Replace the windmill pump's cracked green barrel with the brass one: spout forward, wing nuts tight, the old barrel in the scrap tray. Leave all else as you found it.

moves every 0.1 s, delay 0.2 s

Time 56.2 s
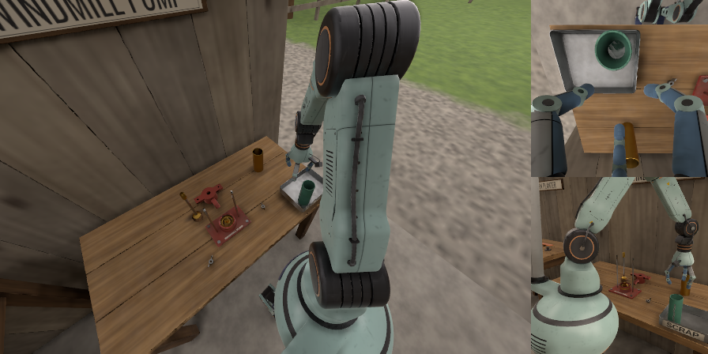C552 R532651378501600500401501484080t500451647i541524646m458524646e530522321

R459499540
R461501539501500501500
R461504539
R461507539
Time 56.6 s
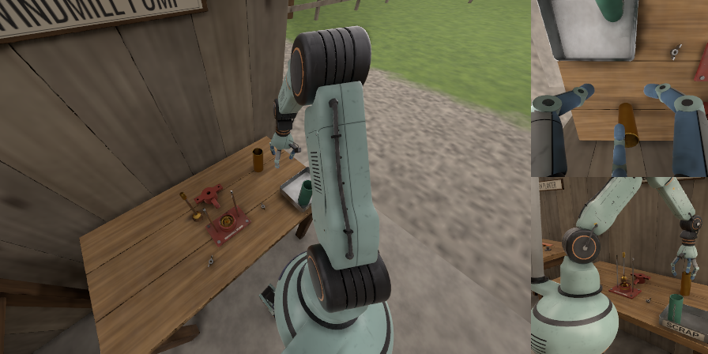C552 R515650396501600499401501484080t500451647i541524646m458524646e523530329

R462510538
R465512535
R473513527
R481512519
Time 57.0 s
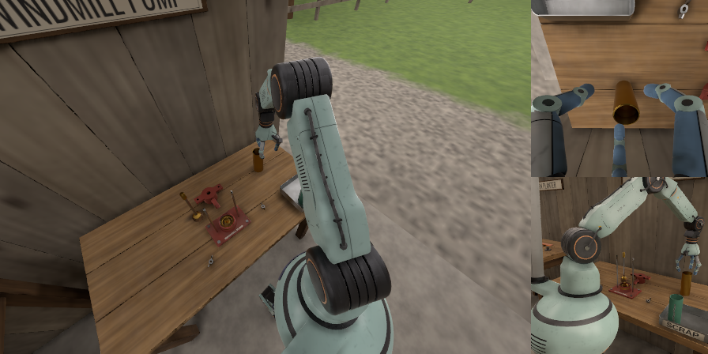C552 R498653412501600499401501484080t500451647i541524646m458524646e516543340

R491507510
R498502503
hold
hold
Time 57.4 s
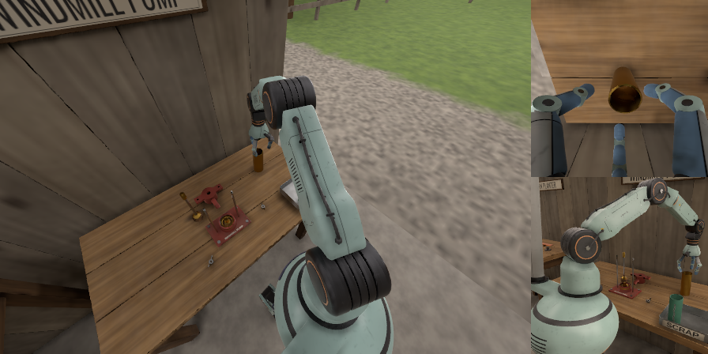C552 R491657419501600500401501484080t500451647i541524646m458524646e512554345

R495509498t500506500i495497500m505497500
R491518497t500512500i490494500m510494500
R493522497t500512500i490494500m510494500
R497521499t500512500i490494500m510494500
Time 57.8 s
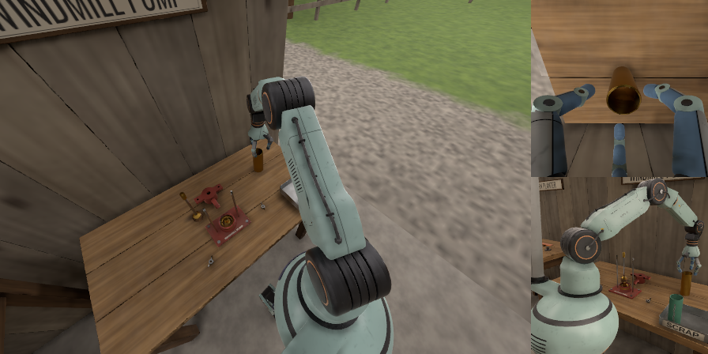C552 R490660419500600500401500484075t500454647i539523646m460523646e511554346

R500514500t500512500i490494500m510494500
Rt500502500i490495500m510494500
Rt500507498i490495497m508495498
Rt500516494i480489491m518490492
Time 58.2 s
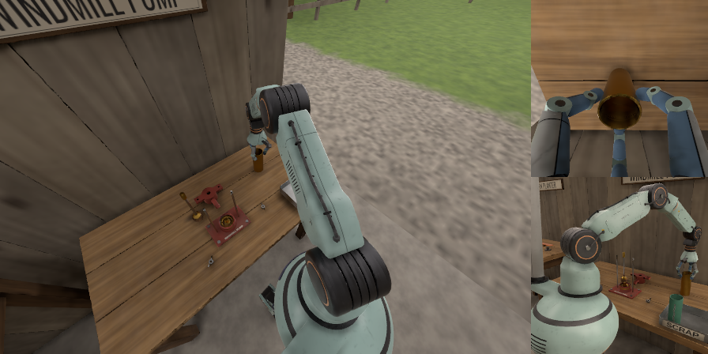C552 R489666418500600500401500484053t500466648i531517647m470517647e509558347

Rt500524490i472485485m526485486
Rt500523491m526486487
R500499500i473485487
R498493499t500521492
R494486496
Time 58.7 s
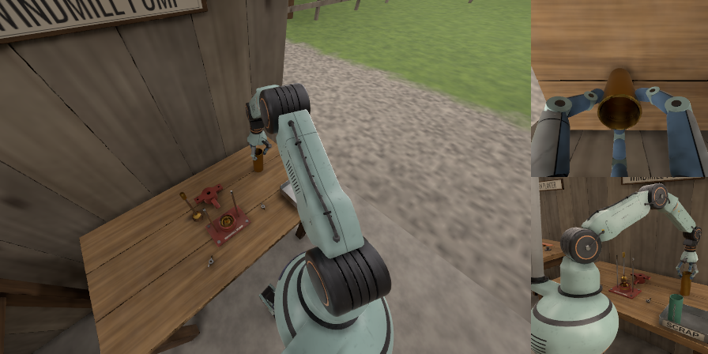C552 R489667418500600500401500484051t500467646i530517646m471516646e510559347

R485478488
R476470479
R470468472
R469470468
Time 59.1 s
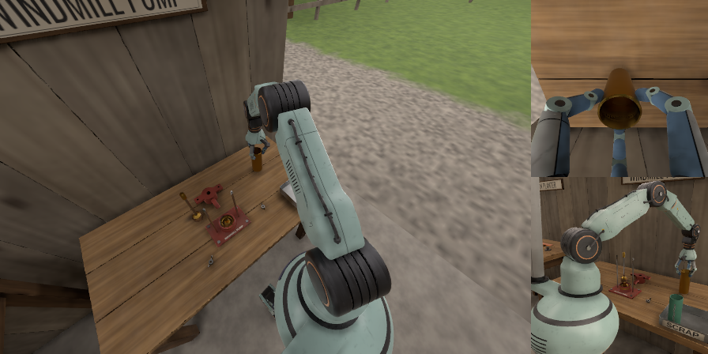C552 R486662416500600500401500484051t500467646i529517646m471516646e508555345

R471471465
R472470462
R474471460
R476472459
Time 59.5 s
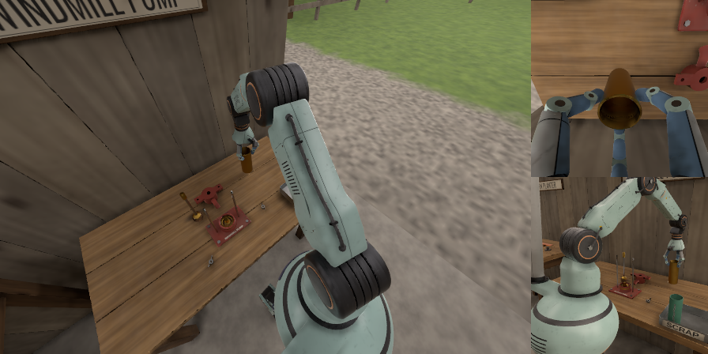C552 R473650403501600501401501484051t500467646i529517646m471517646e504543334

R479472457
R481474456
R484475455
R485476452
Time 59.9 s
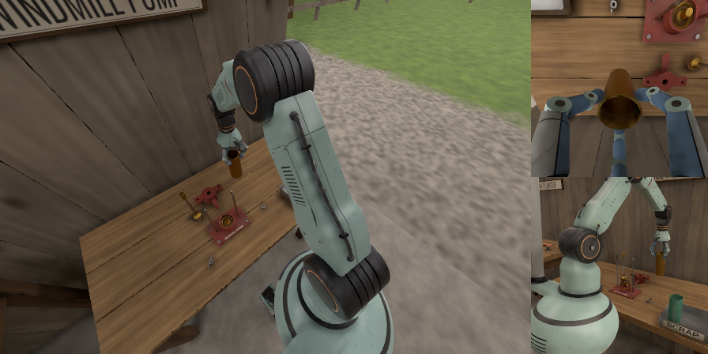C552 R462639385500600501401501484051t500467646i529517646m471517646e502531321

R488479450
R491483448
R495488447
R498495448
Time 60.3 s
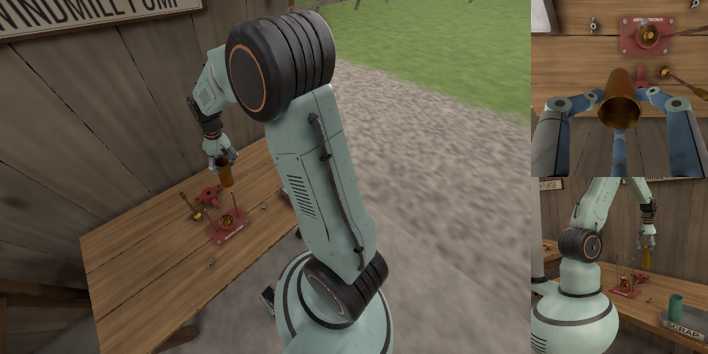C552 R456630364500600501401501484051t500467646i529517646m471517646e503521308

R501507452
R503518458
R504530469
R504537480
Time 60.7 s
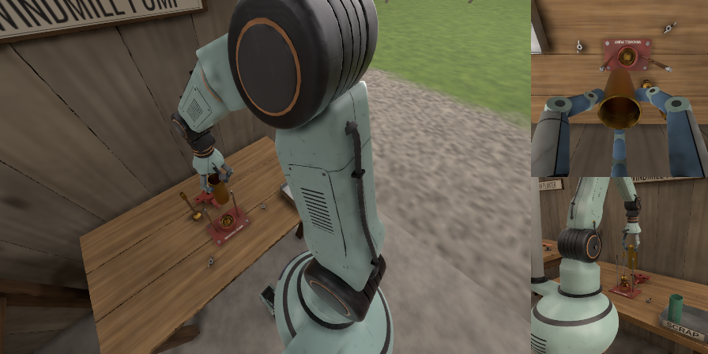C552 R455629342500600501401501484051t500467646i529517646m471517646e507514296

R502534490
R501525496
R500511500
hold
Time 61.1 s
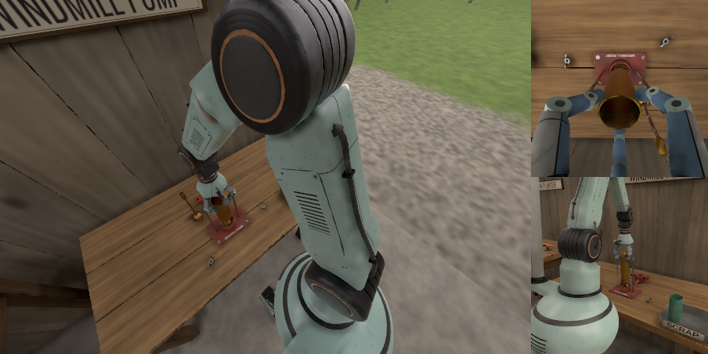C552 R456644332501600500401501484051t500467646i529517646m471517646e502517297

hold
hold
hold
hold
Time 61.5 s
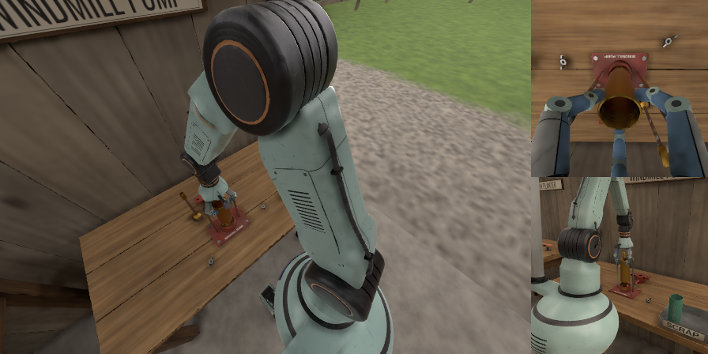C552 R456647332501600500401501484051t500467646i529517646m471517646e500518299

R501499499
R501501499
R500503499
R500504499
R500503500
R500503500
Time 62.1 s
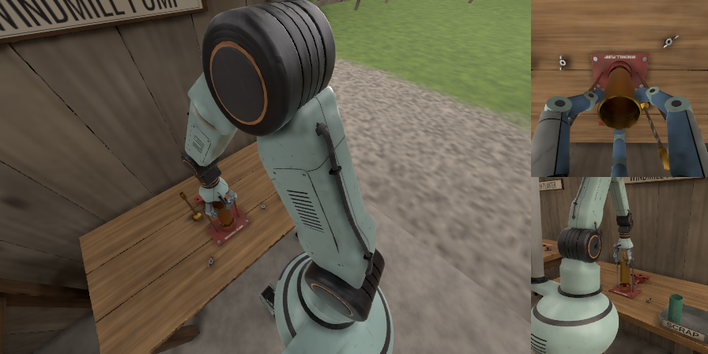C552 R456649332501600500401501484051t500467646i529517646m471517646e500519299

R500503500
R501503499
R500503500
R500503500
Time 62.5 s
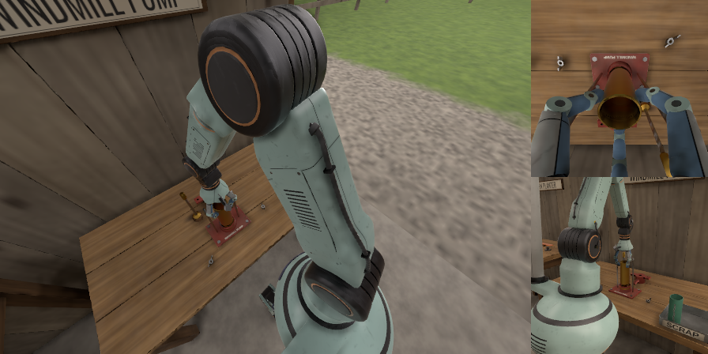C552 R456651332501600500401501484051t500467646i529517646m471517646e498520300

R500503500
R501503500
R501503500
R500503500
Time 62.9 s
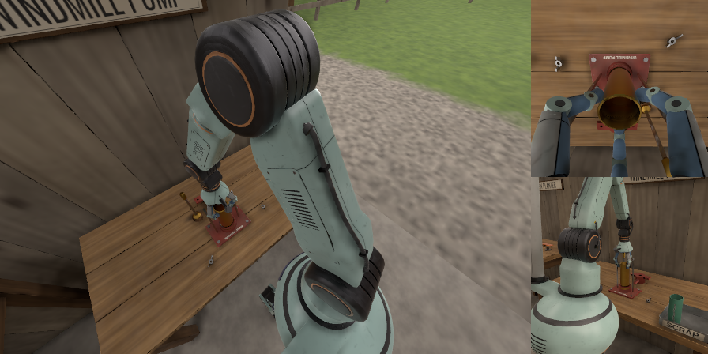C552 R456654332501600500401501484051t500467646i529517646m471517646e497521301

R500502499
R500501499
R500501500
R500501500
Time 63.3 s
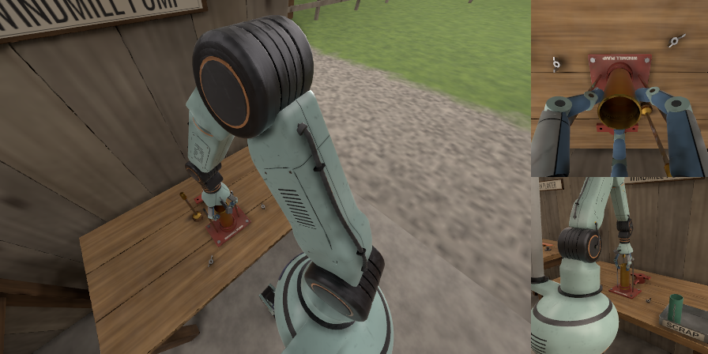C552 R456656332501600500401501484051t500467646i529517646m471517646e496522302

R500501500
R500498500
hold
hold
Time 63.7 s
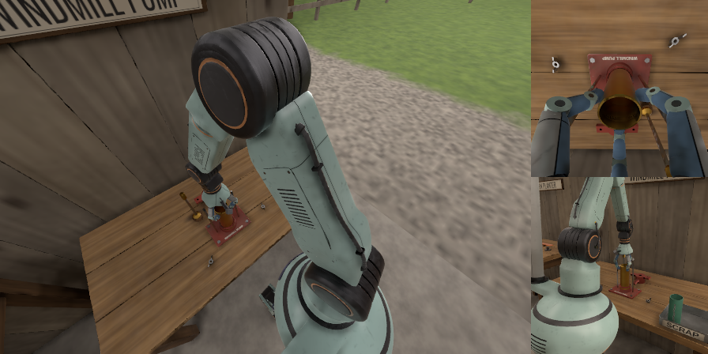C552 R456657332500600500401500484051t500467646i529517646m471516646e495522303

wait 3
R500500499t500514496i482490493m518491493
Rt500503499i495497499m504498499
Rt500498500i501501500m499501500
R500498500t500496500i503502500m497502500
R500490500t500494500i506503500m495503500
R500481500t500492500i508504500m493504500
R500478500t500494500i505503500m495503500
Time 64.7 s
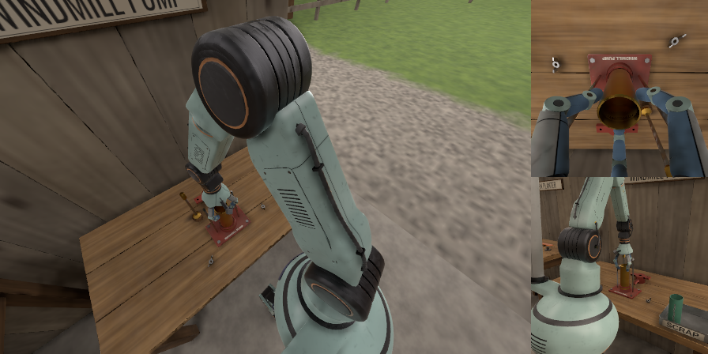C552 R456656332501600500401501484056t500464647i531518647m468518646e495522303

R500480500t500497500
R500489500
hold
R500500500
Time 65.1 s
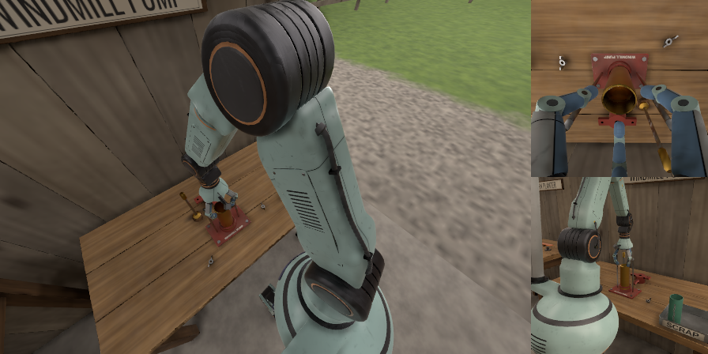C552 R456648332500600500401500484070t500457647i537521647m463521646e500518299

hold
R500498500t500506500i495497500m505497500
R500488500t500512500i490494500m510494500
R498475501t500512500i489494500m510494500
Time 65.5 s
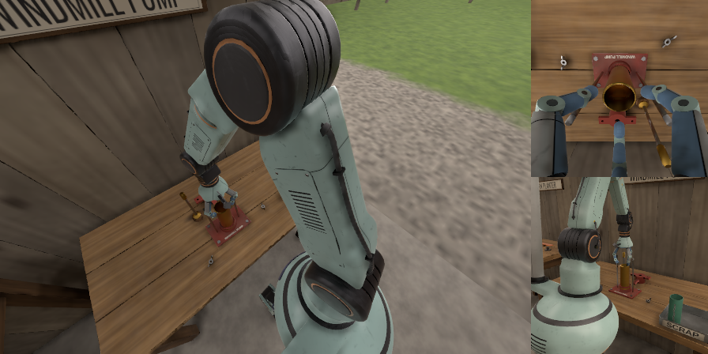C552 R456647332500600500401501484070t500457647i537521647m463521646e501518299

R493463502t500507500i493496500m507496500
R487458503t500506499i492496498m508496498
R475466506t500503500i497498500m504498500
R463481509t500507498i491495497m509495497
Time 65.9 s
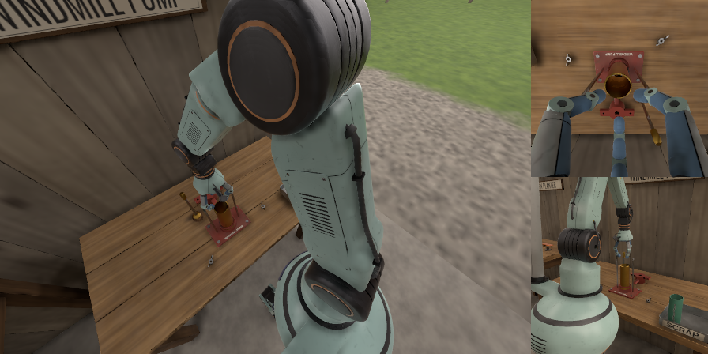C552 R454635333500600500401500484046t500469647i527515647m473515646e505515295

R454497512499500501500t500501501i500500501m500500501
R450507513t500507498i492495497m508496497
R450514513t500498501i503502502m497502502
R454517511i503502501
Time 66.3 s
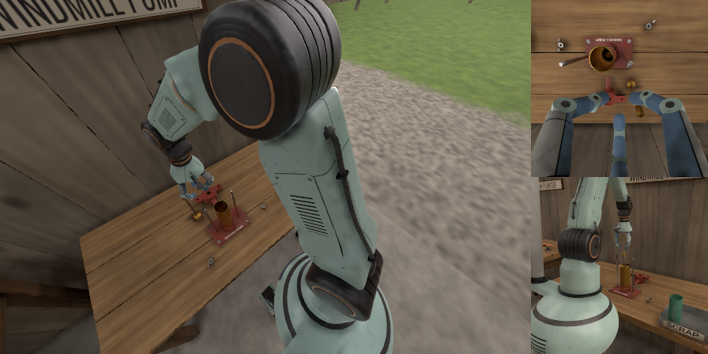C552 R437628337500600500401500484034t500474646i521512645m478512645e500517296

R466519508
R479517505
R491510503t500499500
hold
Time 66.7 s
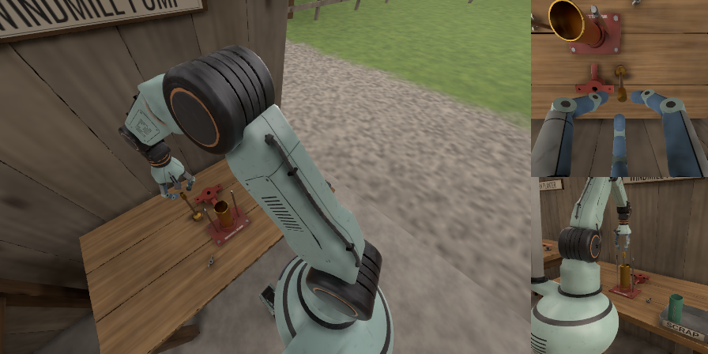C552 R420635341500600499401500484038t500473646i523514646m477514647e486528302

hold
hold
R500512500t500505500i496498500m505497500
R499523500
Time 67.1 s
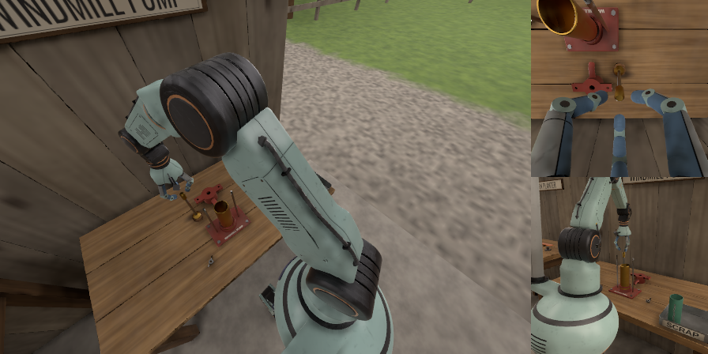C552 R419637342499600500401499484039t500472646i524514646m476514647e483531304

R499526500i496498500
R500522500t500505500i496497500m505497500
R501513500i496497500m505497500
Rt500504500i496497500m505497500
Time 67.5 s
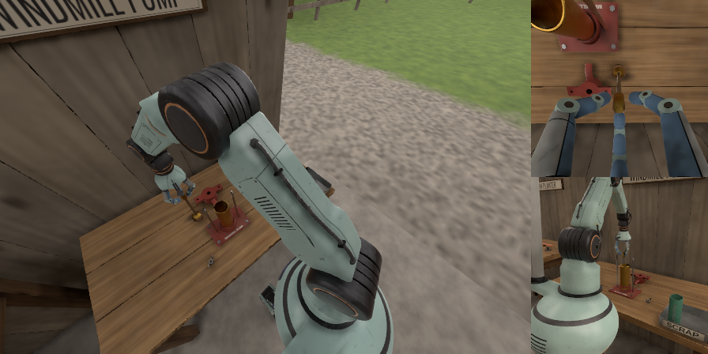C552 R419646341500600499401500484030t500477646i520512646m481511647e481534305

R500500500t500505500i496498500m505497500
Ri496498500m505497500
Rt500505500i496498500m505497500
Rt500502500i496498500m501500499
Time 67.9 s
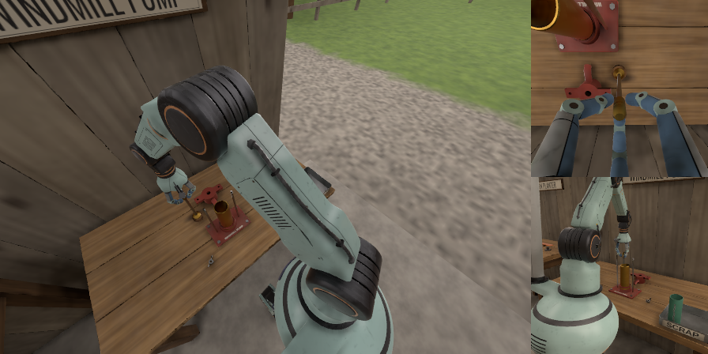C552 R419648342499600500401499484018t500483646i516509647m486508647e480535306

Rt500501500i499500500m503498499
Rt500508496i490494494m512492493
R500498500t500515492i482489488m521487487
R500489500t500516492i481489488
R502476500t500516492i481489488m521488486
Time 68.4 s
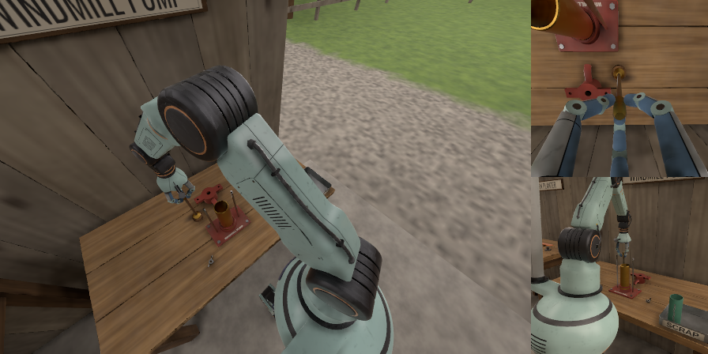C552 R419648342499600500401499484014t500484647i513508647m488507647e480535306

R506462498t500518490i479488486m523487484
R511451497t500520488i476487483m525485481
R515448496i475486482m526484480
R519451496500500499500
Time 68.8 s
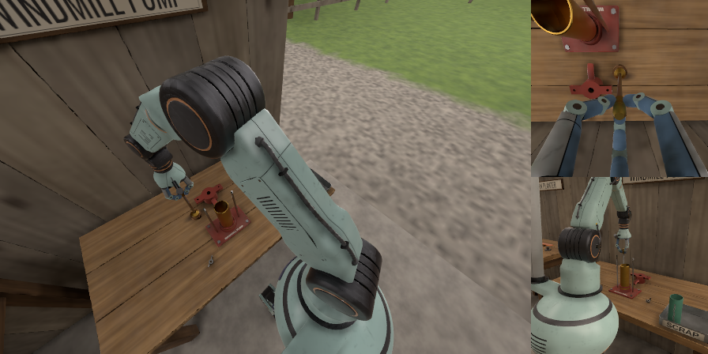C552 R420639341499600500401499484012t500485646i513507646m489507647e484531303

R522453495
R524453494
R529455492
R533458492
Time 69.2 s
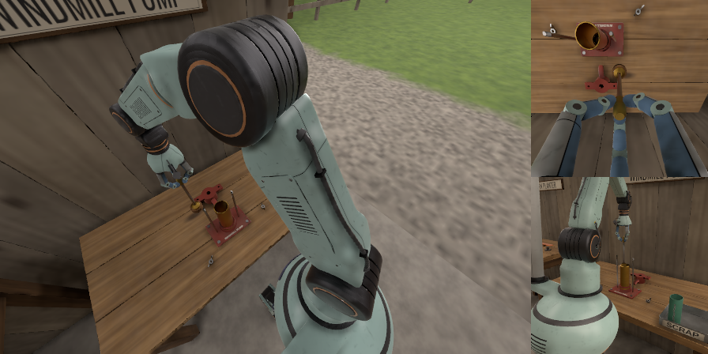C552 R428617339499600500401499484011t500486646i513507646m489507647e496520297

R538464491
R541472490
R539486490
R534498491
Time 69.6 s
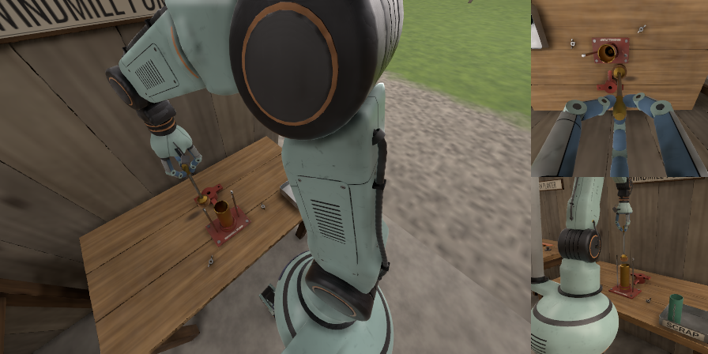C552 R442600336499600500401499484011t500486646i513507646m489507647e510511289

R521508495
R509511498
R502508500
hold
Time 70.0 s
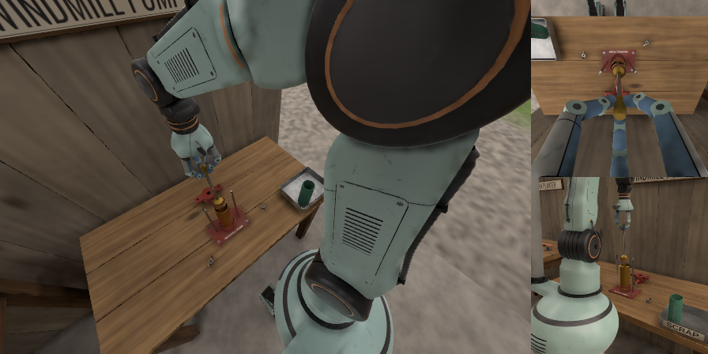C552 R455598332499600500401499484011t500486646i513507646m489507647e521507283

hold
hold
R500500500
R500502501
